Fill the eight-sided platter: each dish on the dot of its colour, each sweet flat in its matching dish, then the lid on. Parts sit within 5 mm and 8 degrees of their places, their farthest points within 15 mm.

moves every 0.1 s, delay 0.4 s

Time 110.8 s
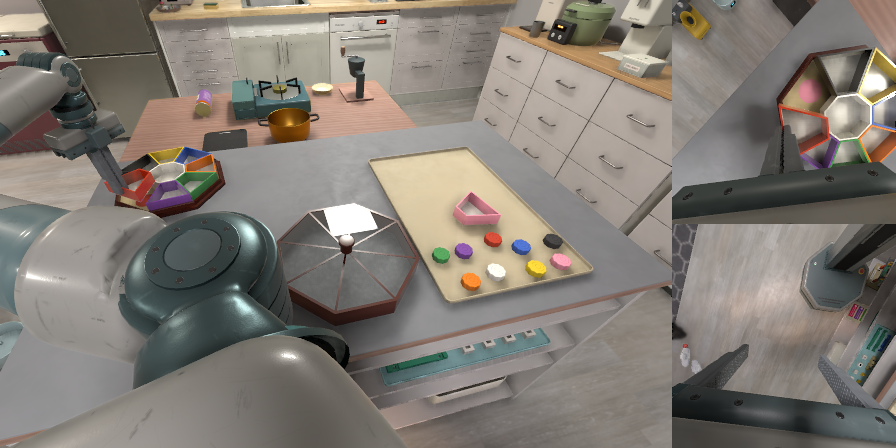C543 R633564189500600500453500588128e594493114 L369618399500600500538500593002e374555314 E562544

L501513501
L501510500
L500508499
L500505499
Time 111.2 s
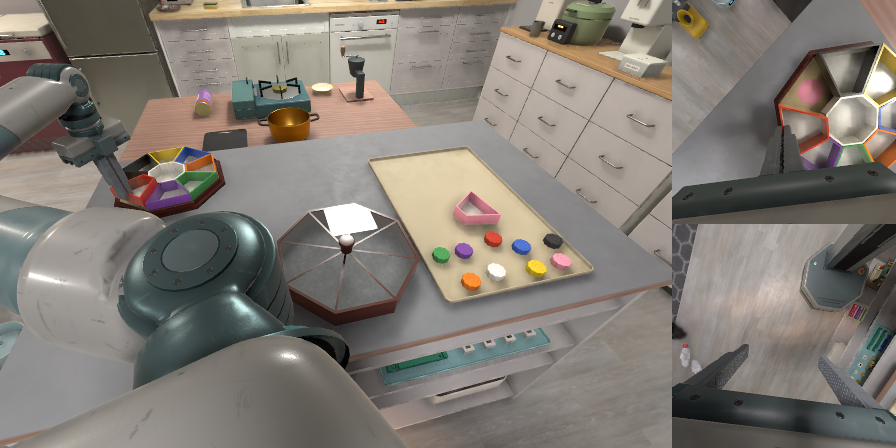C543 R633563189500600500453500588128e594492114 L370622400500600500538500593002e374557315 E562544

hold
hold
hold
hold
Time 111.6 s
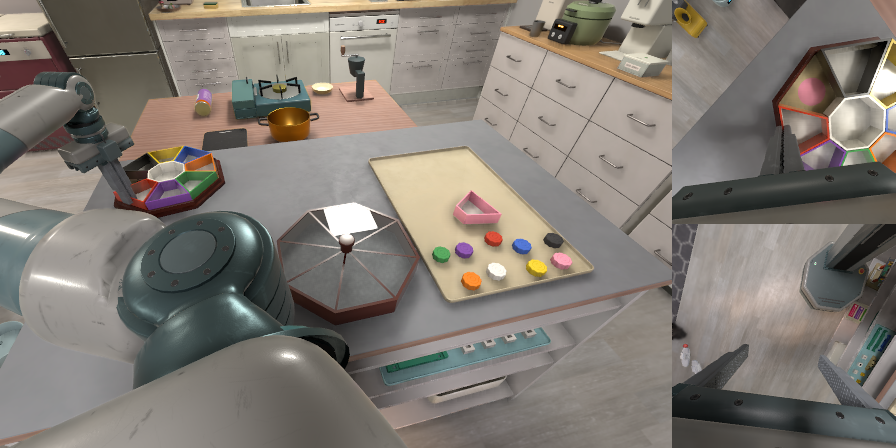C543 R633563189500600500453500588128e593492114 L370626400500600500538500593002e374560315 E562544

hold
hold
L501499499
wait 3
L500500499500500500510
hold
L500498499
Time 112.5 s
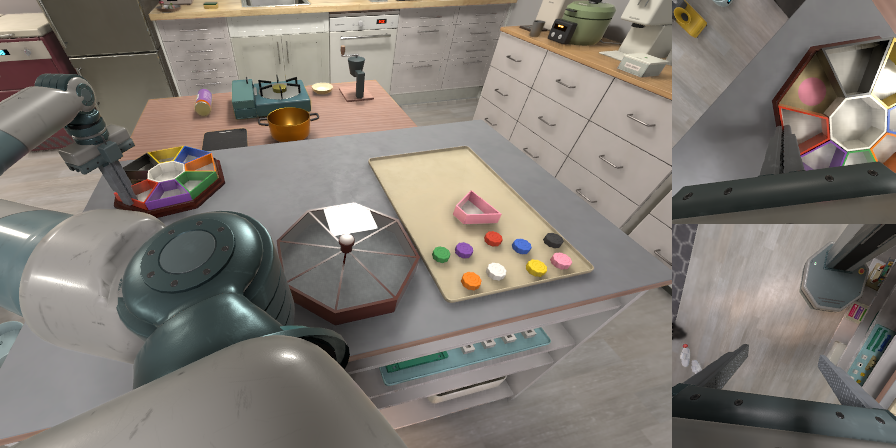C543 R633563189500600500453500588128e593492114 L370627400500600500538500593002e374560315 E562544

L500489500
L501478500
L506467500
L514461499500501500500
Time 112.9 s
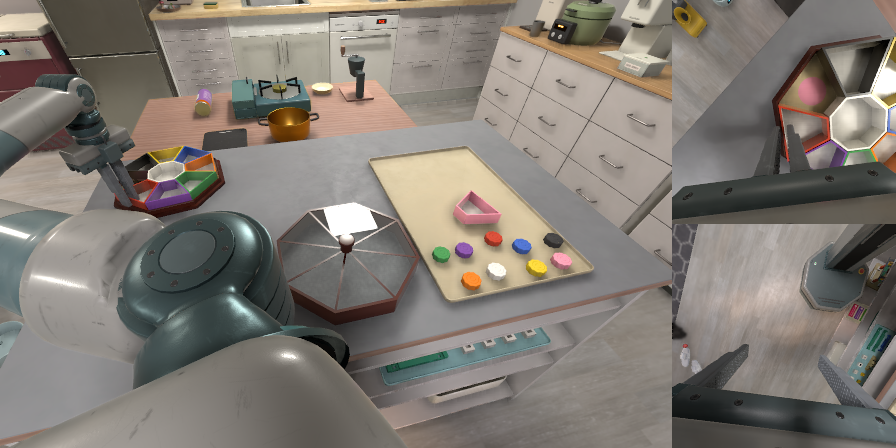C543 R633563189500600500453500588128e593492114 L370627400500600500538500593012e374560315 E562544

L531467498
L548477498500502500500
Re501500500 L566489498500504499500e502500507
L577495499500506499500e504504512
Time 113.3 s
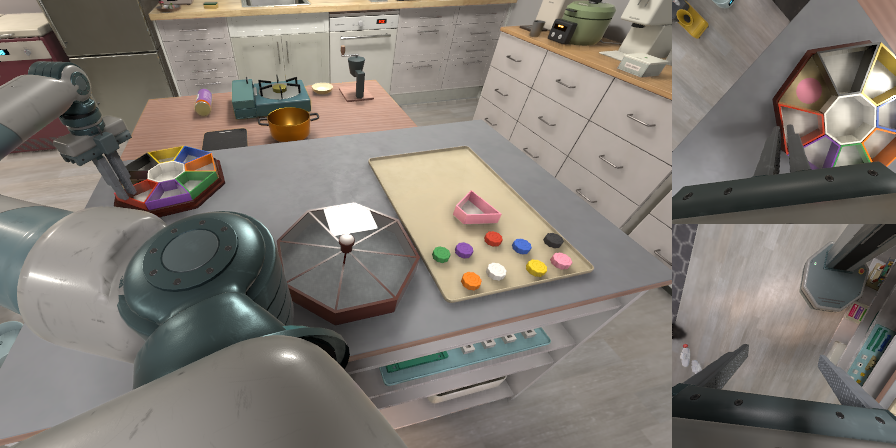C543 R633563189500600500453500588128e593492114 L371620400500600500538500593012e374558315 E562544

L583498499500508499500e507506520
L586499498500509500500e509503525
L587500498500509500500e512502531
L588500498499510499500e514501535
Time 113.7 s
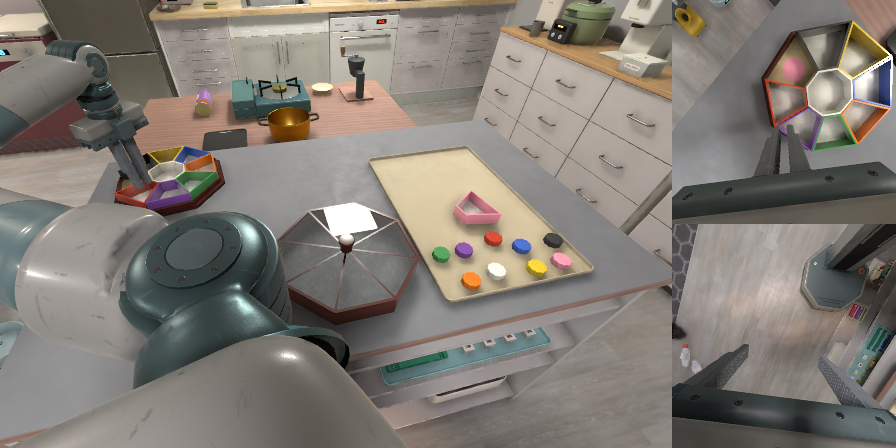C543 R633563189500600500453500588128e593493114 L387613400500600500541500591012e374554316 E562544

L587499498499510499500e519499542
L587499498499510499500e523499546
L587499497500510499500e527498549
L587500497500510499500e532498552
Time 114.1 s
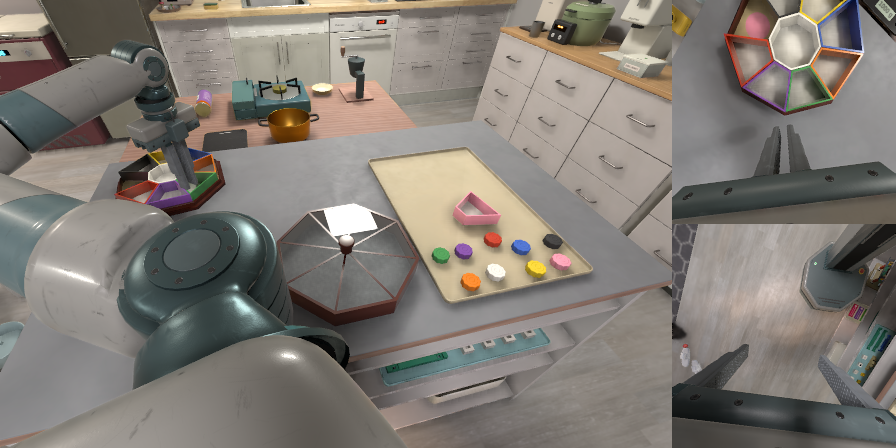C543 R633564189500600500453500588128e594493114 L415613400499600501549500587012e377555323 E562544

L587500497500509499500e538500554
L587499498500509499500e544499557
L587499498500510499500e549498557
L586499498500510499500e554497555
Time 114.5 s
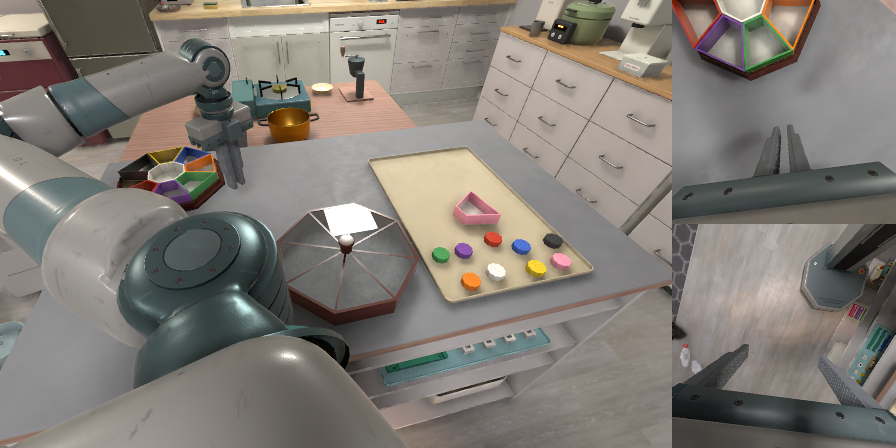C543 R633563189500600500453500588128e593493114 L440613400499600500558500582012e383554338 E562544

L586499497500510499500e559497554
L586498497500510499500e564498551
L586498497500510499500
L586499498500509499500
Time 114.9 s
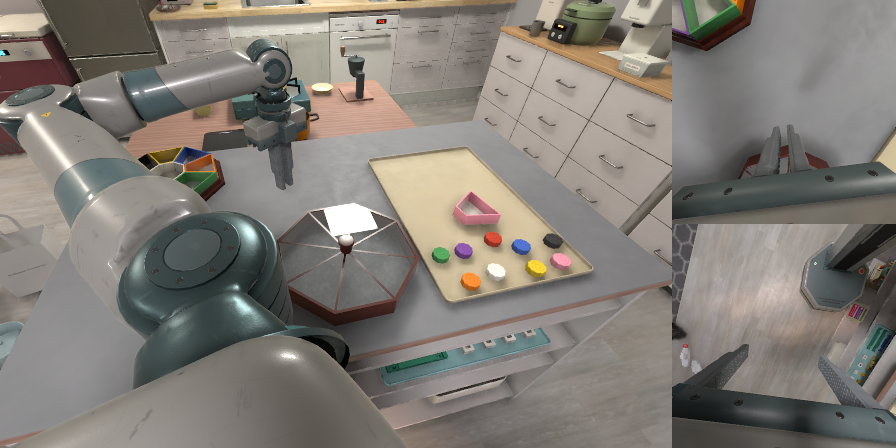C543 R633564189500600500453500588128e593493114 L473613400499600500567500574012e397554356 E562544

L586499498500509499500
L587499498500510499500
L587499497500510499500
L586499497500510499500e583498524
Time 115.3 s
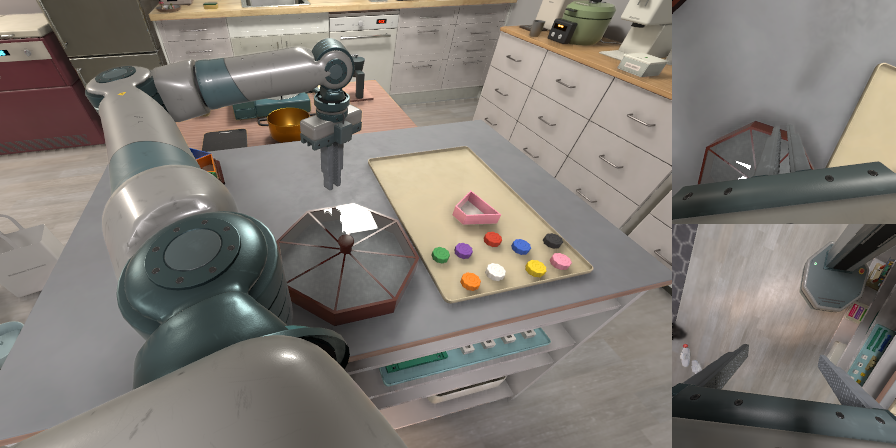C543 R633564189500600500453500588128e593493113 L501613399500600500575500566012e417553374 E562544

Re501497500 L586499497501510499500e584497518
L586498497501509499500e586497512
L586499498501509499500e586498507
L586498498501508499500e586497501
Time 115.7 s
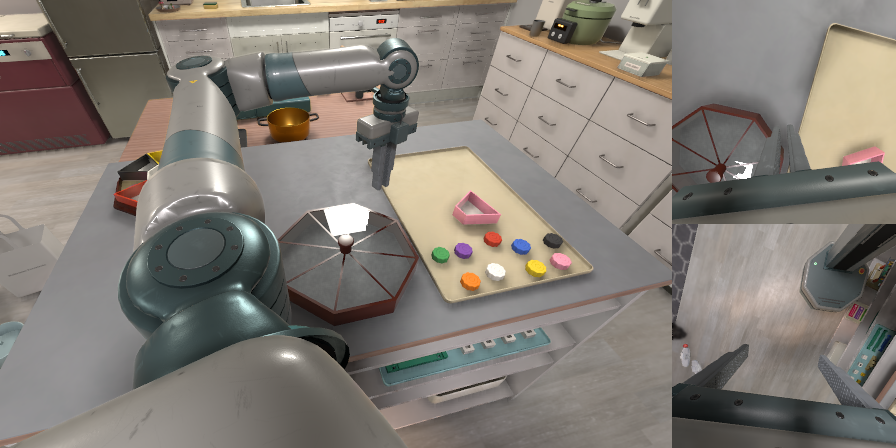C544 R632564188500600500453500588128e593493113 L526613399500600499581501558012e442553386 E562544

L585498498501507499500
L582499498
L571504499501503500500
L557511499
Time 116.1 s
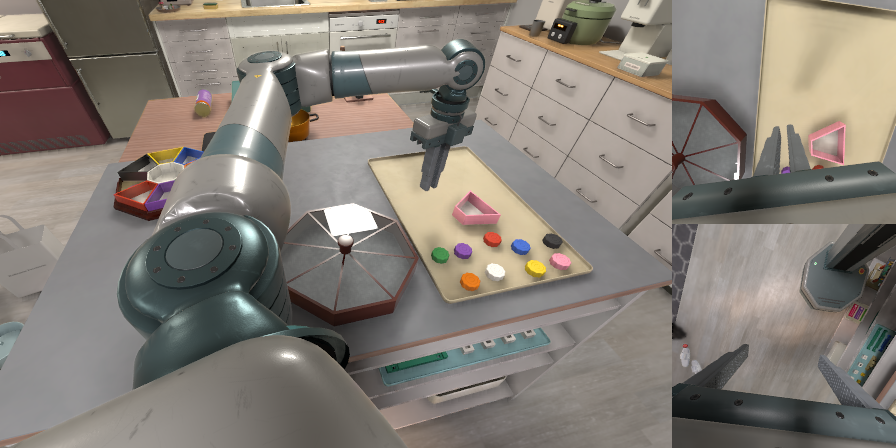C544 R632564188500600500453500588128e592493113 L558613399500600499588501548012e470552391 E562544

L537519500
L520523500
L508518501
hold
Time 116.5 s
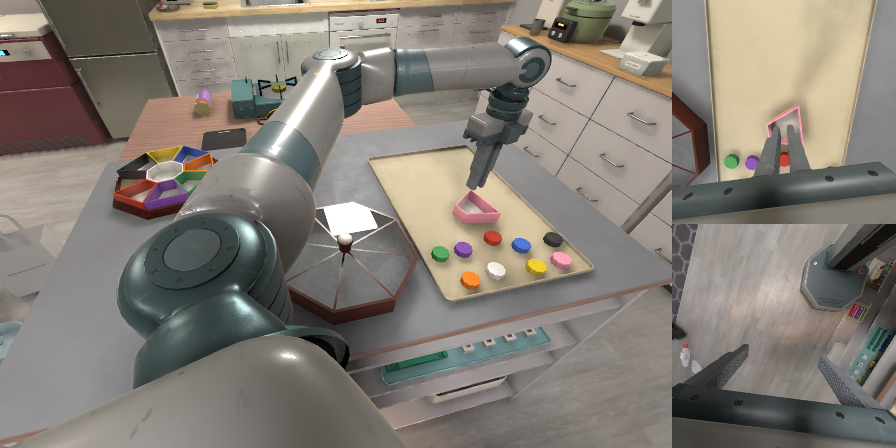C543 R632563188500600500453500588128e592492113 L584613398499600499590501543012e497551390 E562544

hold
hold
L499499499
hold
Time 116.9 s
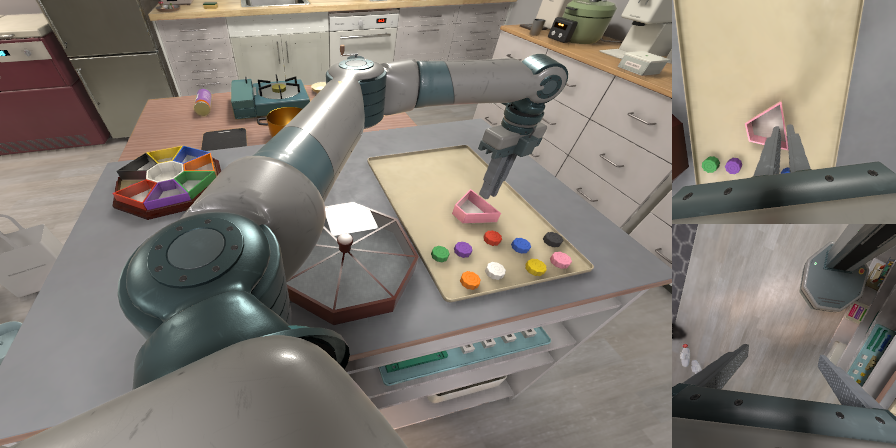C544 R632563188500600500453500588128e592492113 L592619398499600500590501543012e507554387 E562544

L499502499
L499507500
L499512500
L499515500
L499515499
L499513499500500499500
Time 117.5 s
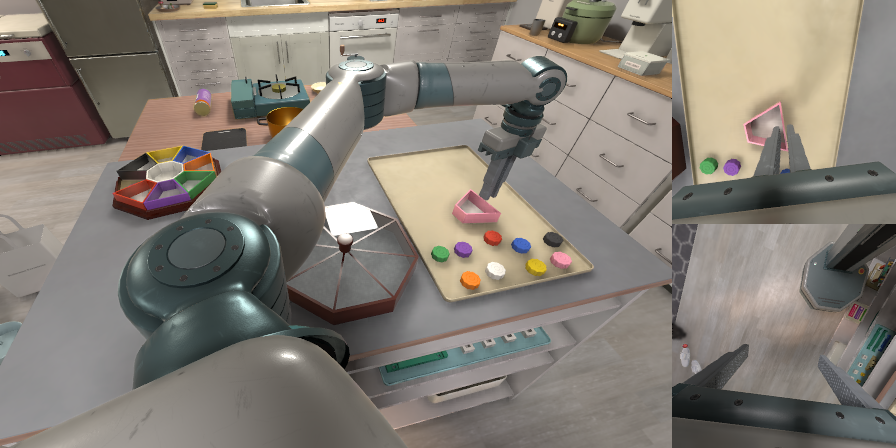C544 R632563188500600500453500588128e592492113 L592620398500600500590500543012e507554387 E562544

L499509499
hold
hold
L499500500
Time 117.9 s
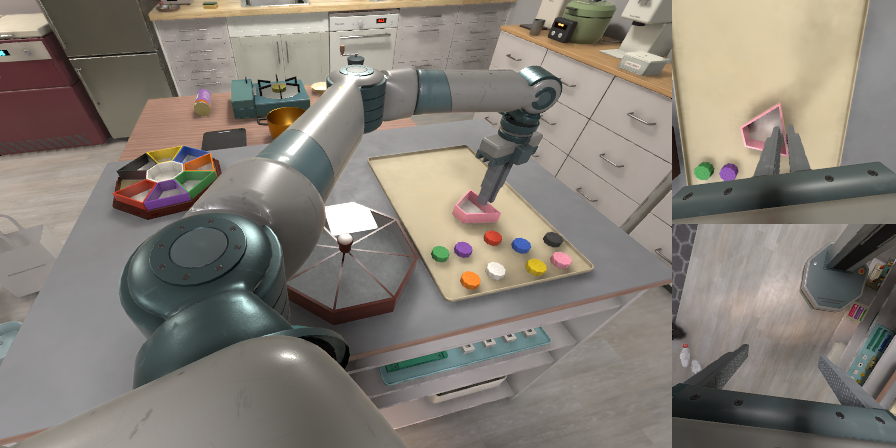C544 R632563188500600500453500588128e592492113 L592625399500600500590500543012e507556387 E562544

L499499500500500500496
hold
L499499499500500500497
hold
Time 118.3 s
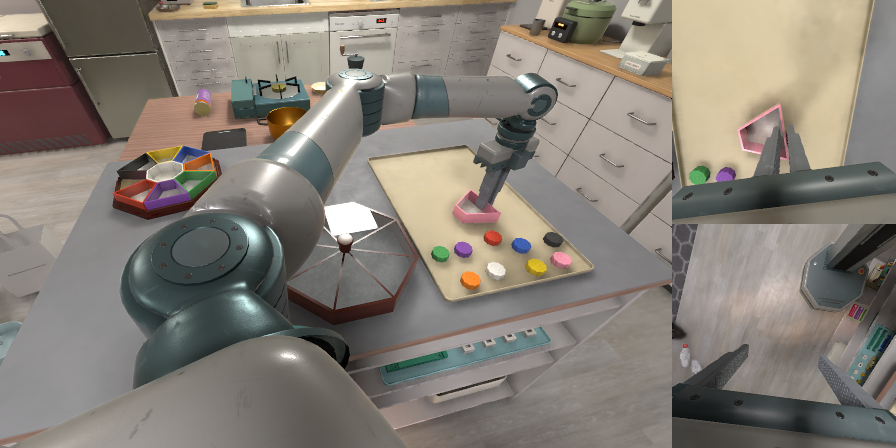C544 R632563188500600500453500588128e592492113 L592627398500600500590500543012e507558387 E562544

hold
hold
L499499500500500500497
hold
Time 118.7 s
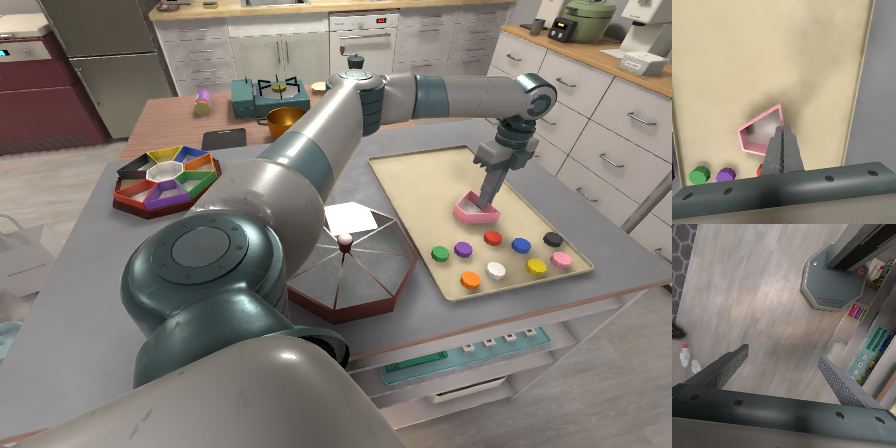C544 R632563188500600500453500588128e592492113 L592627399500600500590500543002e507558387 E562544

hold
L499499500500500500504
hold
hold
hold
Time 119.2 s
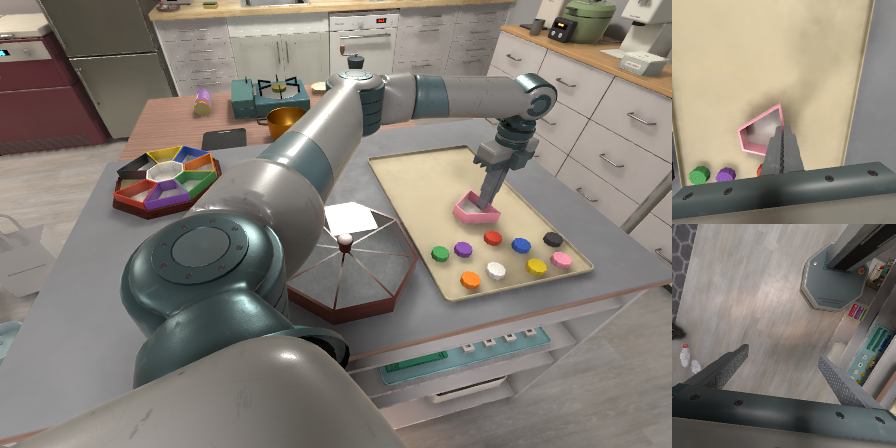C543 R632563188500600500453500588128e592492113 L592627399500600500590500543002e507558387 E562544

L498499500
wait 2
L499489500e502494499
L499478500e502488500
L498461500e501480501
L494452499
L484452500500498500500
L470462501500496500500
L450477504500492500500
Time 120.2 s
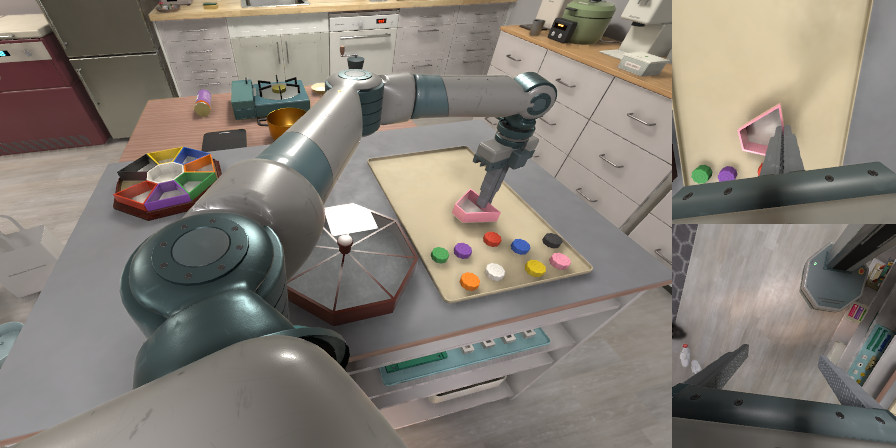C544 R632564188500600500453500588128e592493113 L592627399500600500590500543002e507557387 E562544

L435488505500487500500
L422496506499479501500
L417498506499473501500e424502506
L414499506499468501500e421501501
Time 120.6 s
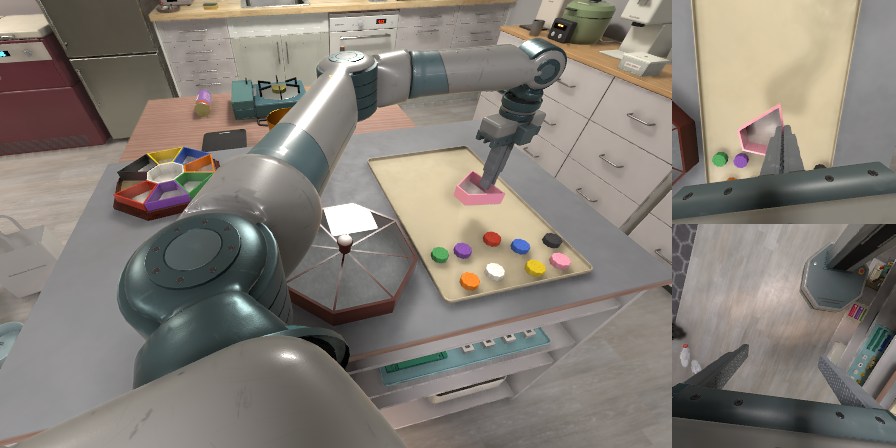C543 R632564188500600500453500588128e592493113 L587612399501600500590499544002e502551388 E562544

L413499505499465501500e420500496
L413500505499463501500
L413500505499463501500
L413499506500463500500
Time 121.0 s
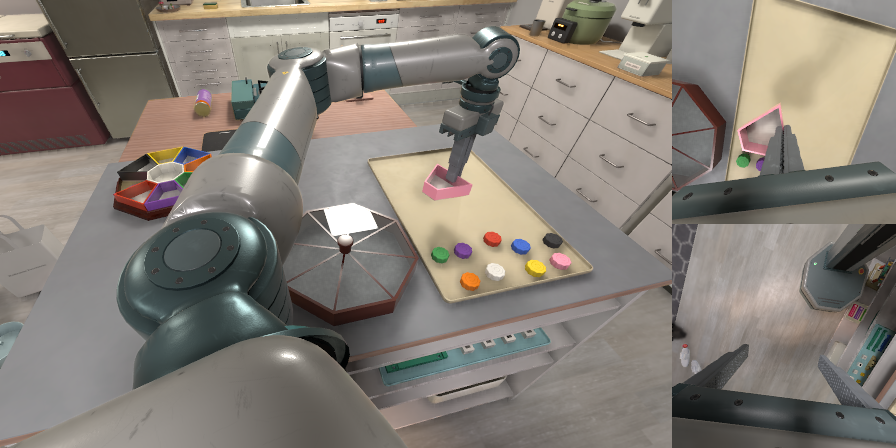C544 R632564188500600500453500588128e592493113 L565609401501600501579499561002e480551391 E562544

L413499506500463500500
L413499505500463501500
L414499505499462501500
L414499505499463501500e433504465
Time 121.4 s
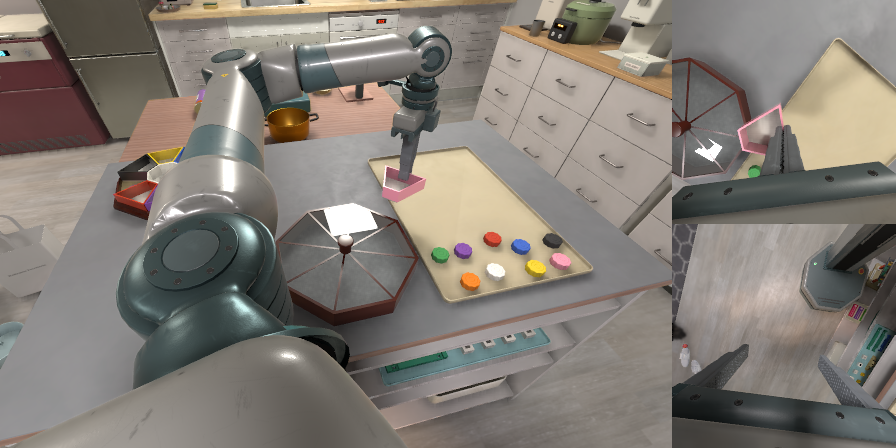C544 R632564188500600500453500588128e592493113 L537609403500600500548499588002e453551389 E562544

L415498506500463500500e436505462
L414499506500463500500e441507457
L414499505500463501500e444505456
L414499505500463501500e449505455
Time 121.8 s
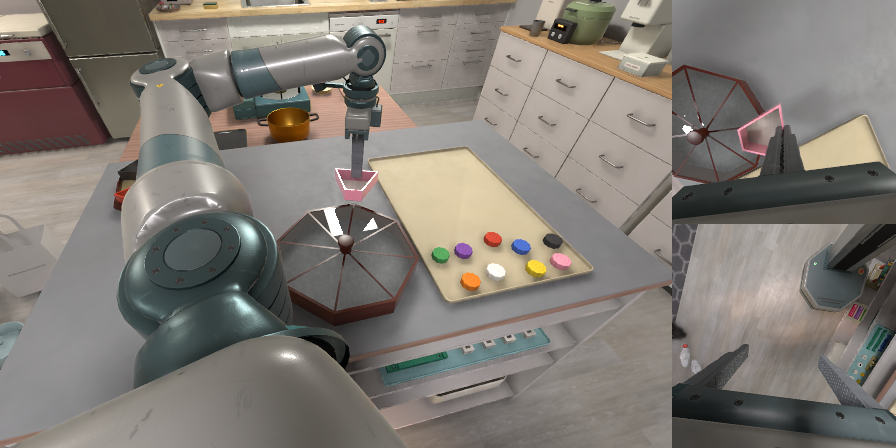C544 R632564188500600500453500588128e593493113 L512609405500600501513499599002e428552380 E562544

L414499505500463501500e453504454
L414499505500463500500e458504454
L414499505500463500500e461492455
L414499506500463500500e467486456
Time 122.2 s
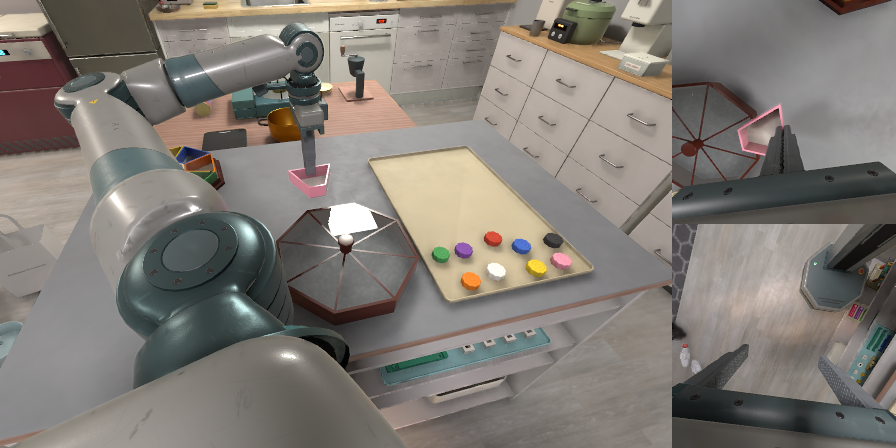C544 R633563188500600500453500588128e593493113 L480609407500600500466500594002e407554366 E562544

L414498506500463501500e471488459
L414497506500463501500e476495463
L414498505500463501500
L414499505500463501500
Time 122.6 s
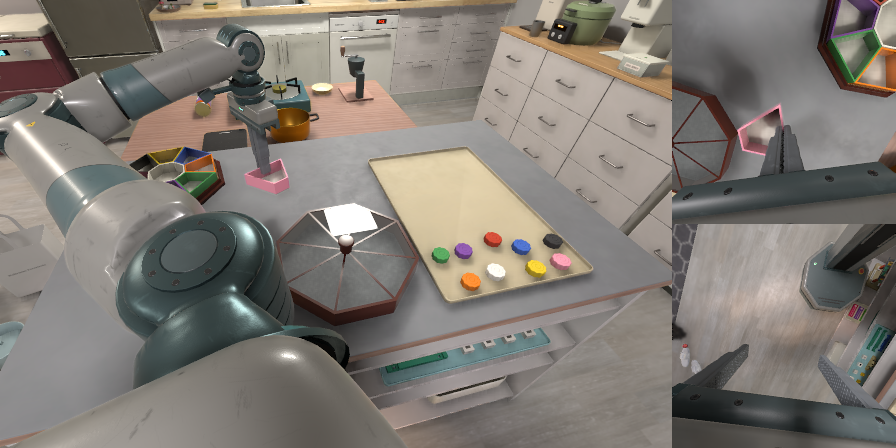C543 R633564189500600500453500588128e593493113 L452609409500600500430500571002e392555350 E562544

L414499505500463501500
L414499505501463501500e490498481
L414499506501464501500e493499485
L414499506501467501500e496500492
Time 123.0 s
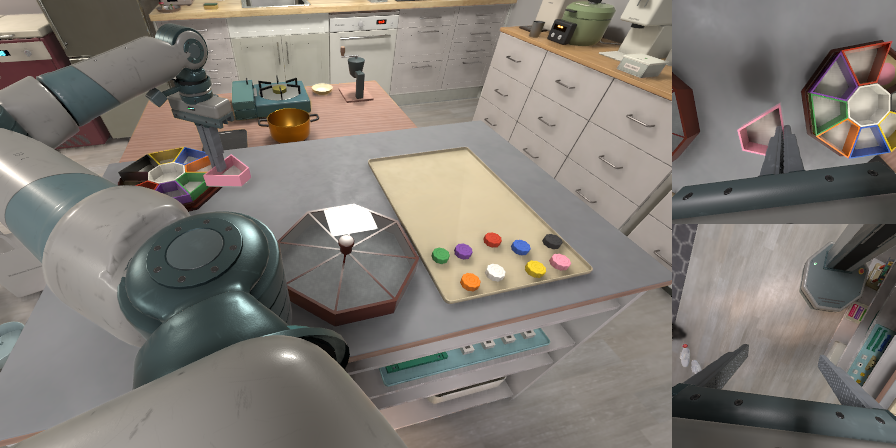C543 R633564189500600500453500588128e593493114 L424609411500600500407500536002e384553338 E562544

Re499500500 L415498506500471501500
L416499505500477501500
L419500505500484501500
L429503505501490501500
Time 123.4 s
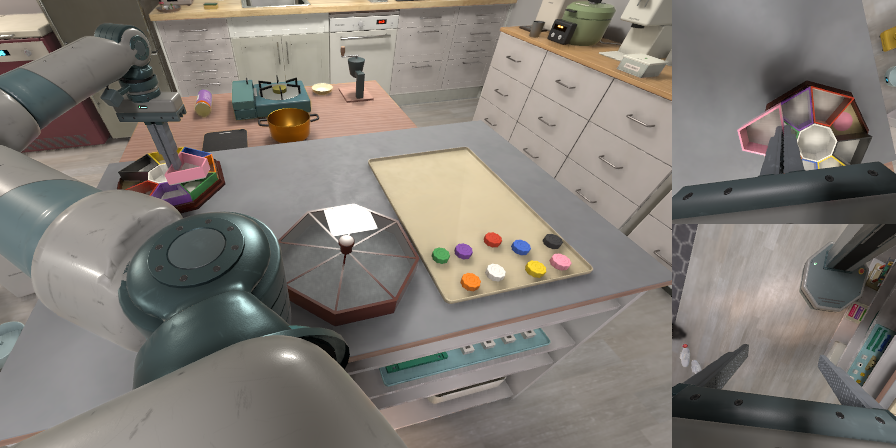C543 R633564189500600500453500588128e594493114 L396609413500600499400500494002e380551331 E562544

L442508504
L461515503
L478519502
L491516501
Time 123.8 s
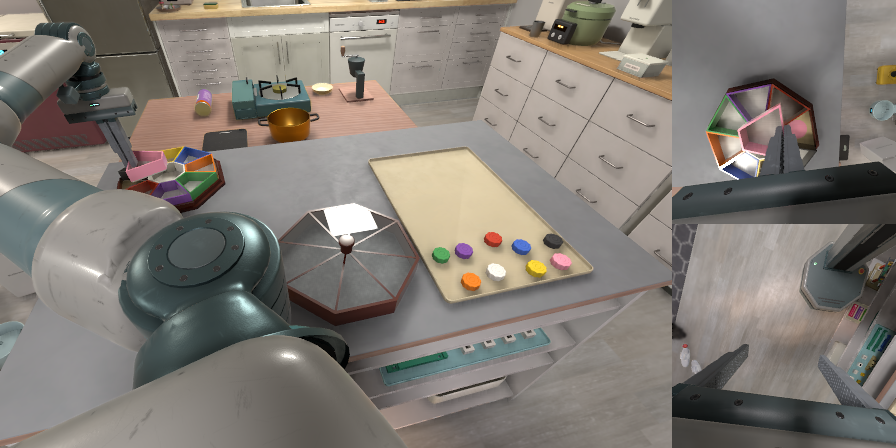C543 R633564189500600500453500588128e593493114 L368609415501600499406501465002e381551332 E562544

hold
L500502500
hold
hold
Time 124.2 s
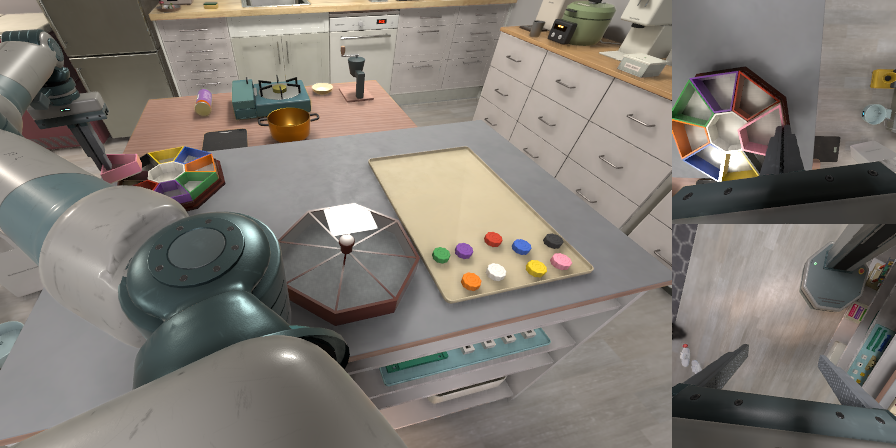C543 R633563189500600500453500588128e593493114 L352613416500600500408500461002e384552338 E562544

hold
hold
hold
L501498498
hold
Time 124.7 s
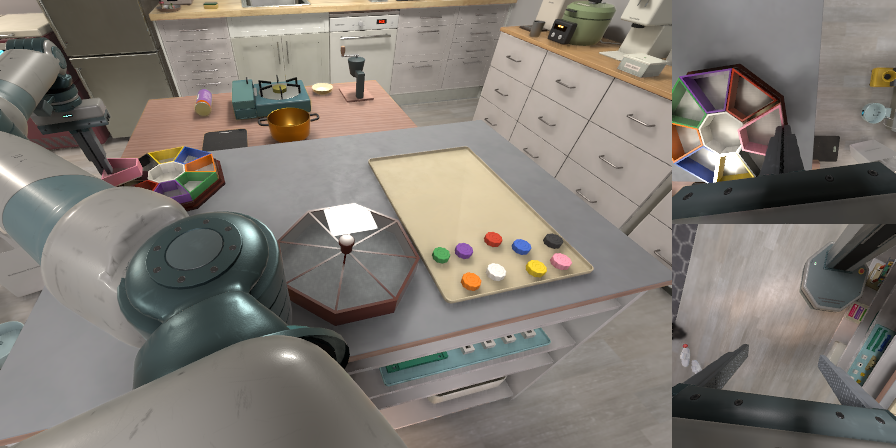C543 R633563189500600500453500588128e593493114 L352616416500600500408500461002e384553338 E562544

L501498498
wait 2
L500503499
L500508499
L501513499
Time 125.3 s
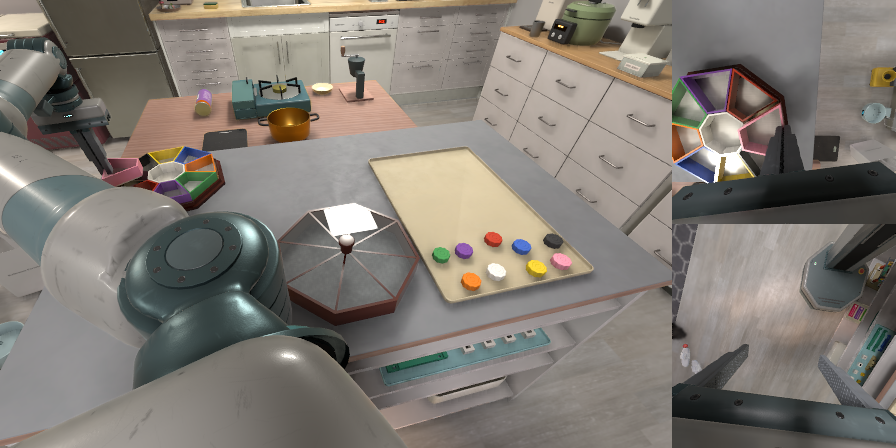C543 R633563189500600500453500588128e593492114 L352616416500600500408500461002e384553338 E562544

L503515500
L504515500
L504514500
L503513500
L502512500
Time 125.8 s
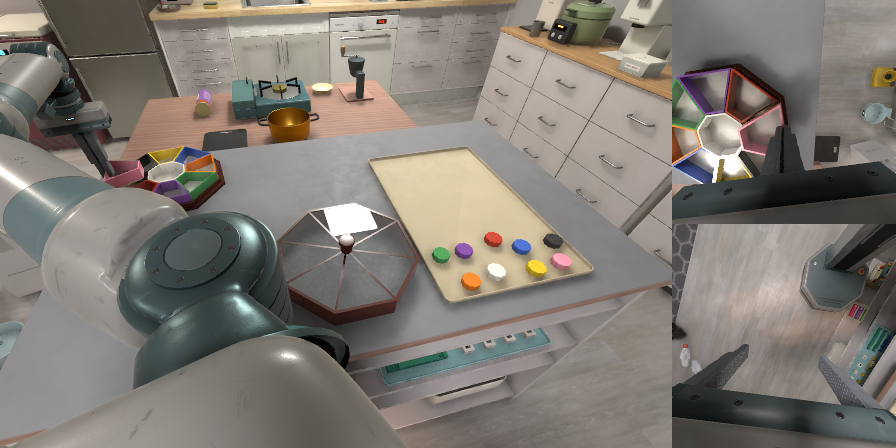C543 R633563189500600500453500588128e593492114 L352618416500600500408500461002e384555338 E562544

L501510500
L501508499
hold
hold
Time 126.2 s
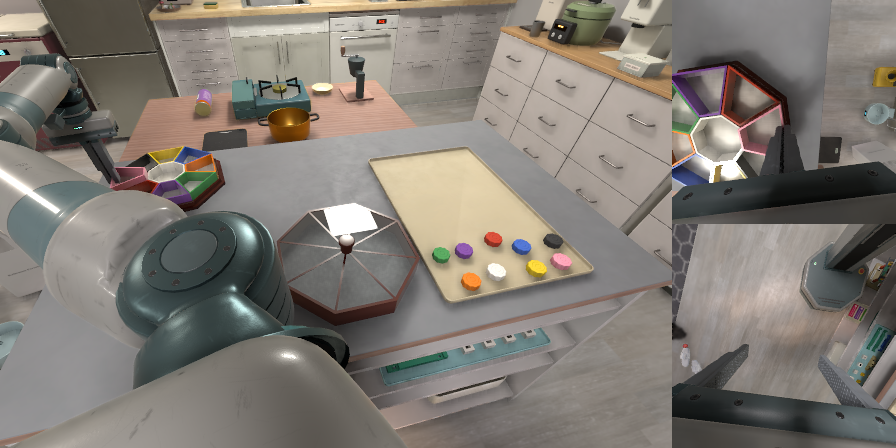C543 R633563189500600500453500588128e593492114 L353624417500600500408500461002e384558337 E562544

hold
L500499499500500500510
hold
hold
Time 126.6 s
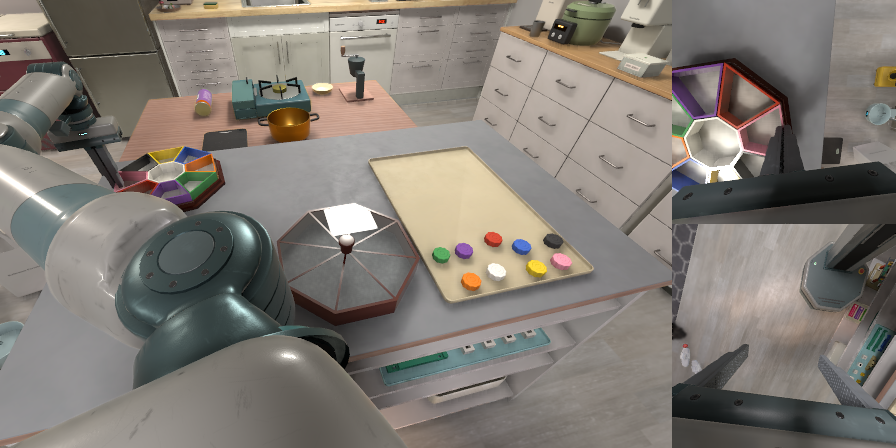C543 R633563189500600500453500588128e593492114 L353627417500600500408500461002e384560337 E562544

L500499499
L500497499
L500489499
L501478499
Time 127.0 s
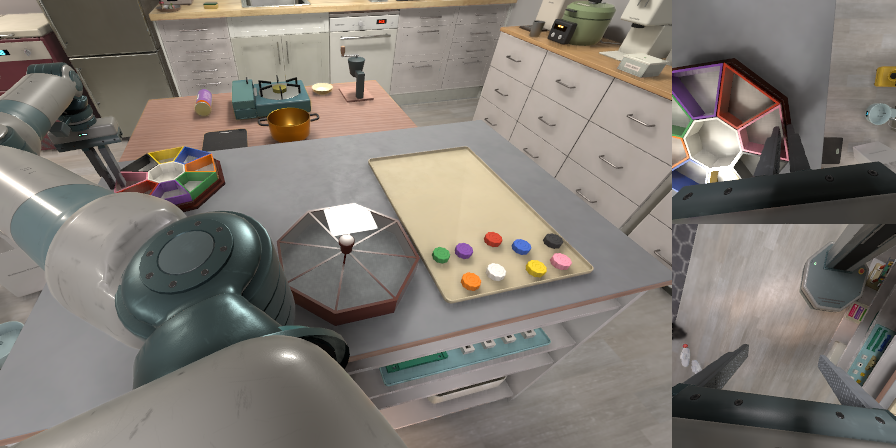C543 R633563189500600500453500588128e593492114 L353627417500600500408500461012e384560337 E562544

L506467497
L514461496e494478492
L529467492
L545477488500500500532
L562488485
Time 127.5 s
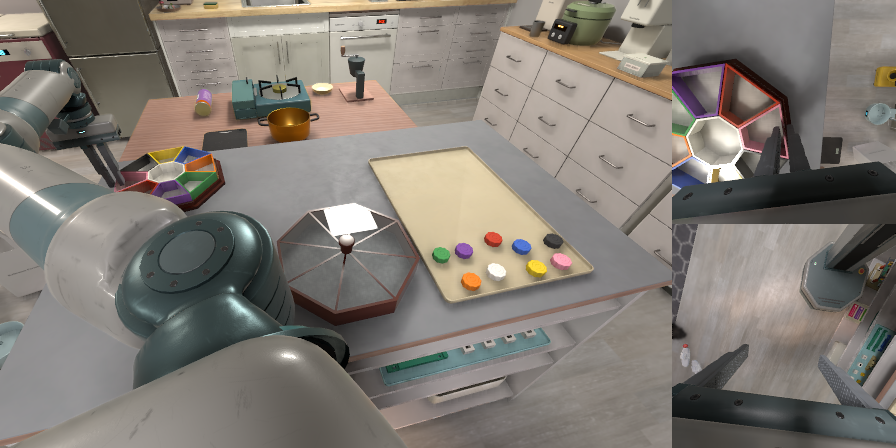C543 R633563189500600500453500588128e593492114 L353625417500600500408500461012e384558337 E562544

L573494481
L581498480500499499500
L584499479
L585500479
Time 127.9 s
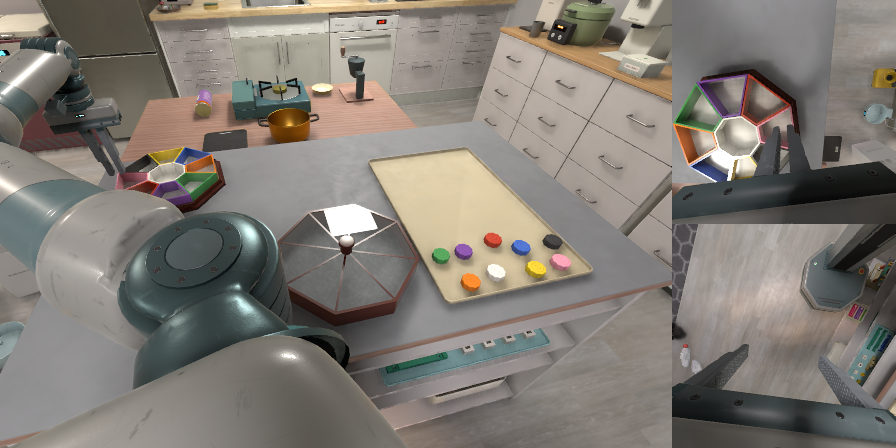C543 R633564189500600500453500588128e594493114 L361615415499600500408499461017e381553333 E562544

L585500479499499499500
L585500479e504503510
L585500479499498498500e507504515
L585500479e509505520
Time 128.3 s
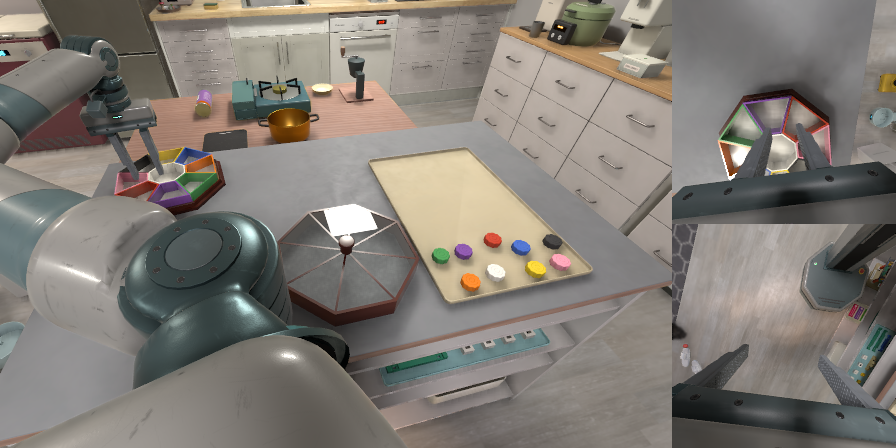C543 R633564189500600500453500588128e594493114 L383613410499600501408499461044e378554325 E562544

L585499479e514503528
L585500479499499499500e516502532
L586499479500499499500e521501538
L586499480500498499500e526498544
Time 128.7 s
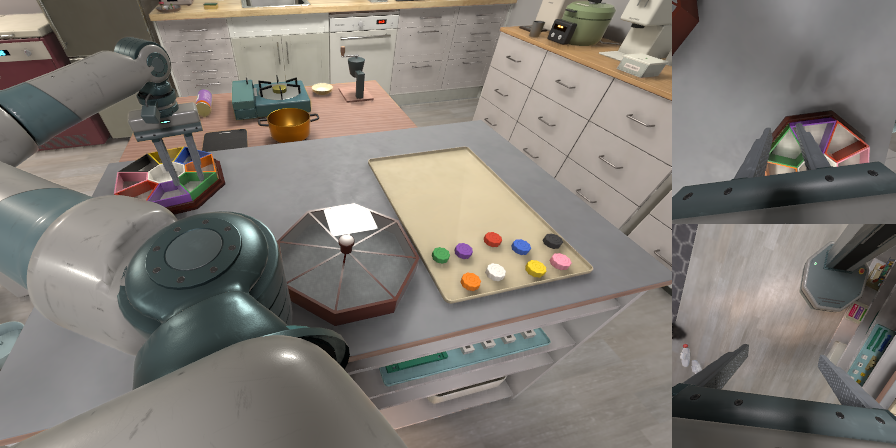C543 R633564189500600500453500588128e593493114 L414613403498600500409499460044e378554327 E562544

L585500480e531499547
L585499480e538499552
L585499479499499499500e544499555
L584499479e550498555
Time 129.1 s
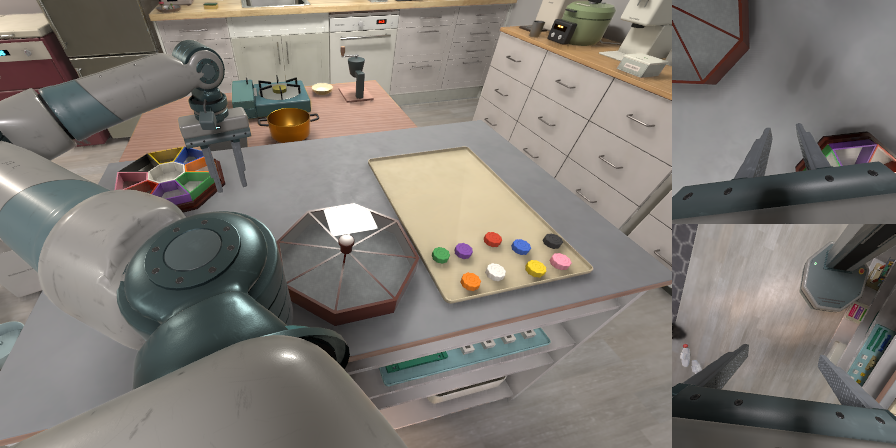C543 R633564189500600500453500588128e593492114 L441613397499600500409499458044e383555337 E562544

L584499479500499499500e556498555
L583499479500499499500
L584499479500498499500
L584499479
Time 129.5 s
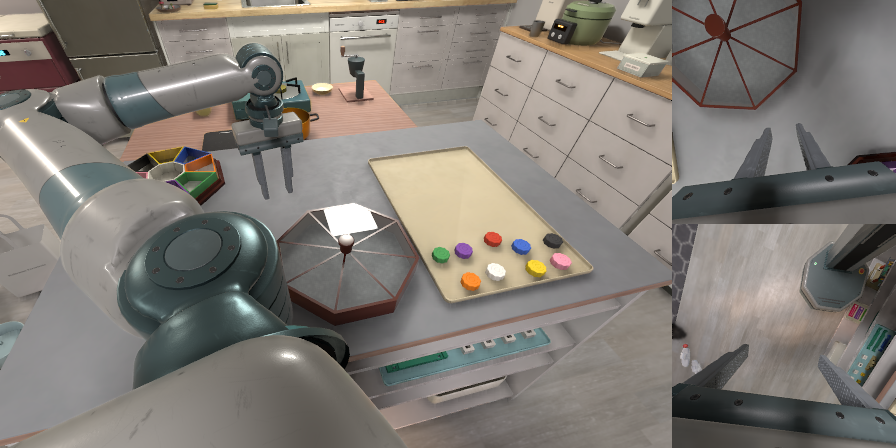C543 R633564189500600500453500588128e593492114 L469613391499600500410499457044e394554353 E562544

L584499479
L583499479500499499500
L583499479
Re501500501 L583499479500499499500e587499526
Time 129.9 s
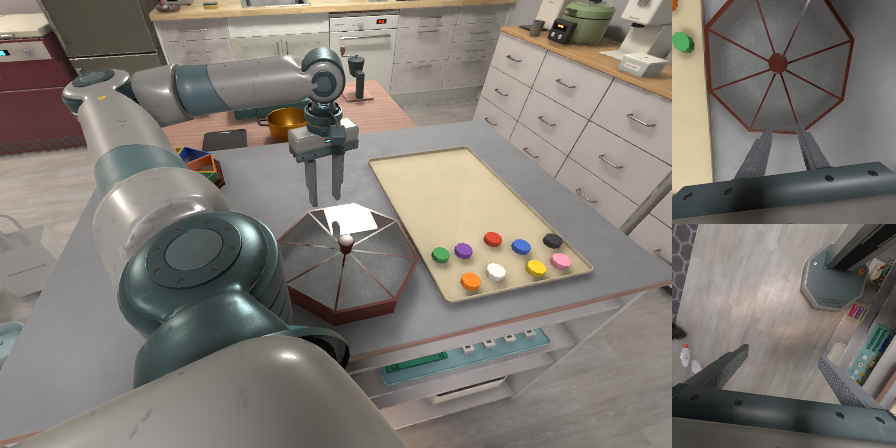C543 R633564189500600500453500588128e593492114 L494613385499600500410499456044e414553372 E562544

L583499479500499499500e589498520
L583499480500499499500e588498514
L583499480500498499500e588498507
L583499479
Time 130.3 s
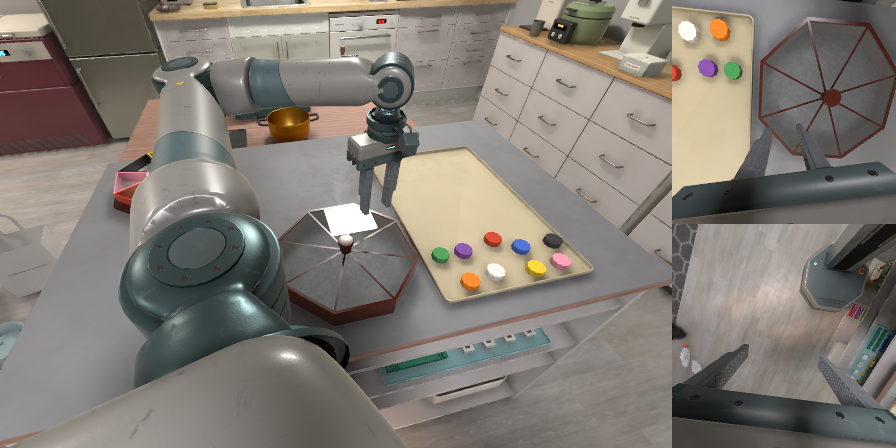C544 R632564188500600500453500588128e593492113 L525613378499600500411499454044e441553386 E562544

L583499479
L583498480501499499500
L583499480
L583499480500499499500
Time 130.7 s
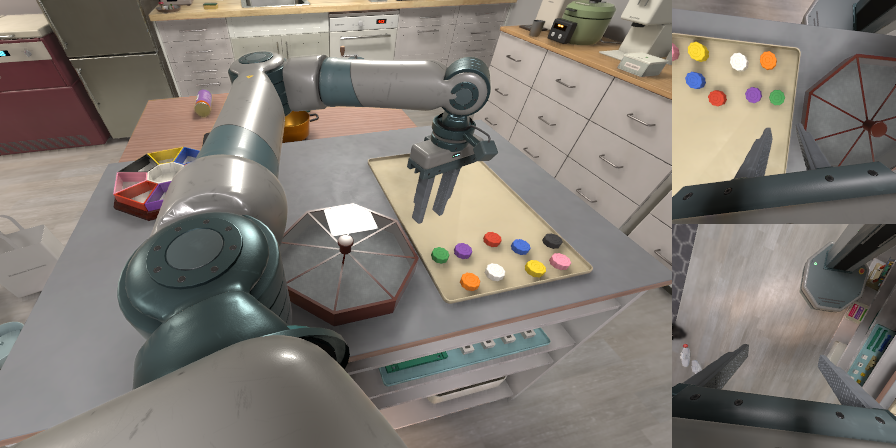C543 R632564188500600500453500588128e592493113 L552613372499600500412499453044e470552392 E562544

L583500480500499499500e580497473
L581501481
L576504482
L563515485
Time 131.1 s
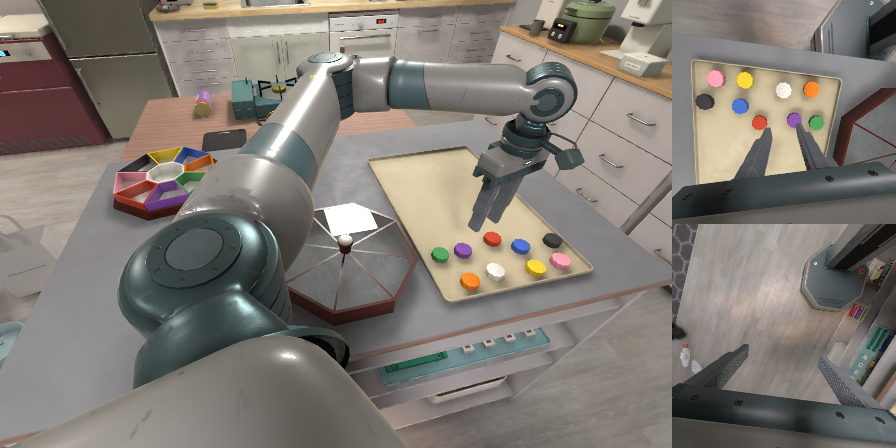C543 R632564188500600500453500588128e592493113 L580613366499600500413499451044e499552389 E562544

L548527489
L529533494
L515532498
L505521501
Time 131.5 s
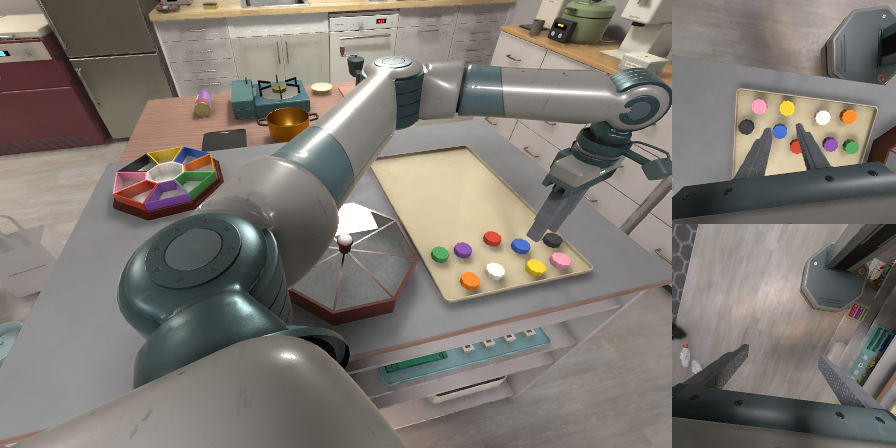C543 R632563188500600500453500588128e592492113 L604613360498600499413498451044e525551380 E562544

L500511501
hold
hold
hold
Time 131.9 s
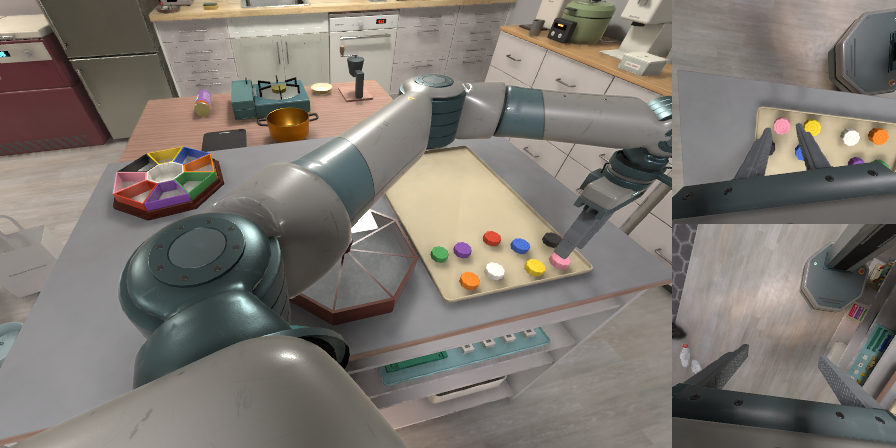C543 R632563188500600500453500588128e591493113 L620622356499600500413499451044e537556373 E562544

hold
hold
L498500501
L497500502
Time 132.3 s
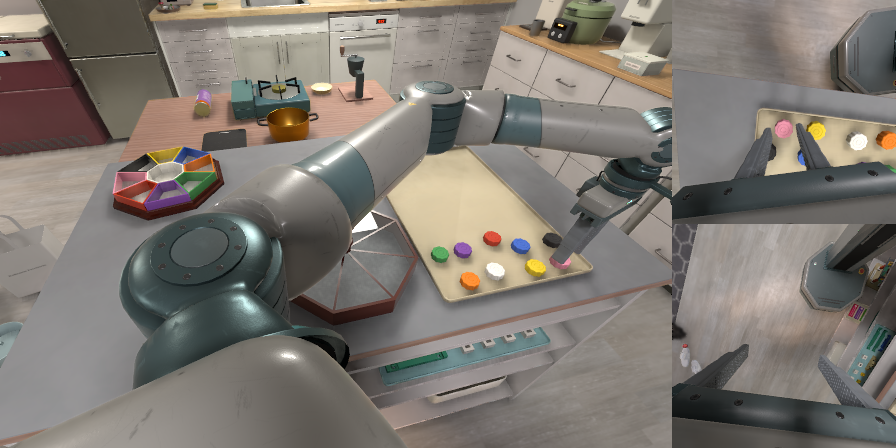C543 R632563188500600500453500588128e592493113 L620625357499600500413499451044e537558373 E562544

hold
L498499501
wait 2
L499504500
L499509500
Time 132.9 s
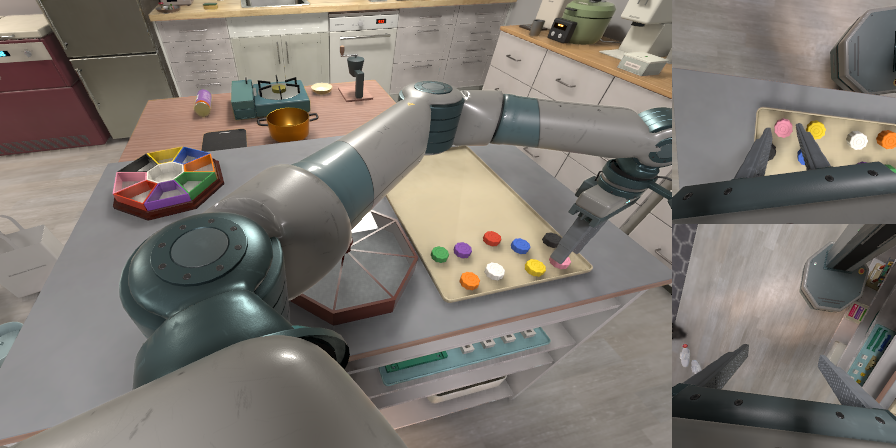C543 R632563188500600500453500588128e592493113 L620626357499600500413499451044e536558373 E562544

L499513500
L499514500
L499512500
L498509500
L498505500
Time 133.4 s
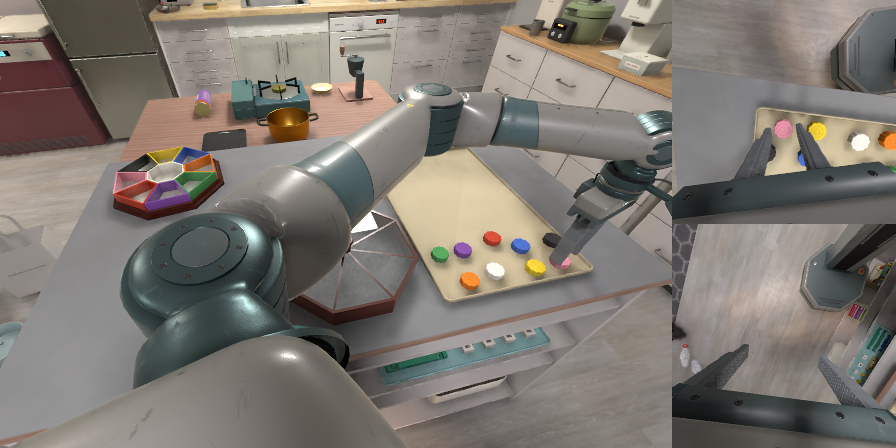C543 R632563188500600500453500588128e592493113 L620627357499600500413499451044e536558373 E562544

hold
L499501500
L499500500500500499497
hold
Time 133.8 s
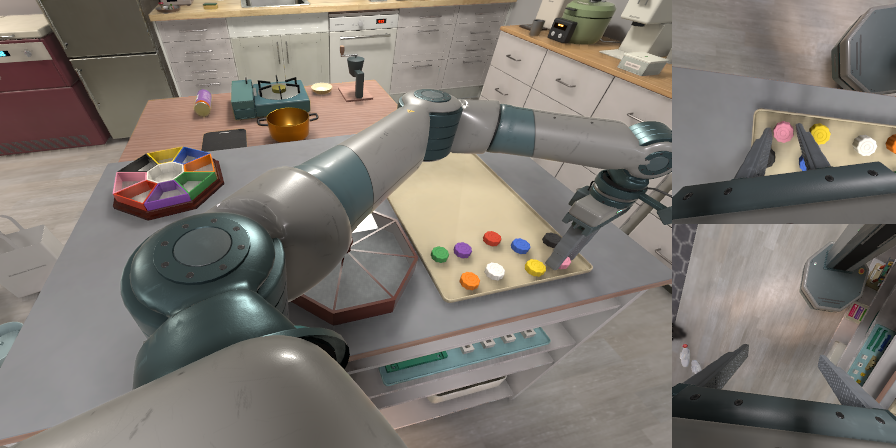C543 R632563188500600500453500588128e592493113 L620631357499600500413499451044e536561373 E562544

L499499500500500500497
hold
L499499500500500500497
hold
